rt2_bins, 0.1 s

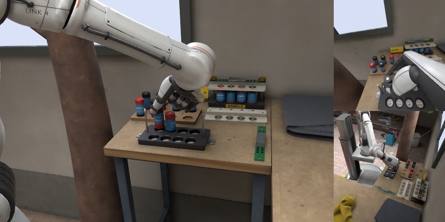R 488 -290 94, 28 61 -74, 90 -44 -2, 13, tips 22 41 176, 22 88 178, 9 64 89, -15 61 79, -31 59 72. Base. Camera -345 -410 438, 91 11 -39, 9 -99 -7

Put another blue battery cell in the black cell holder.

0 129 128 127 128 130 128 255 128 128 128 128 128 128 128 128 128 128 128 128 128 128 128 128 128 128
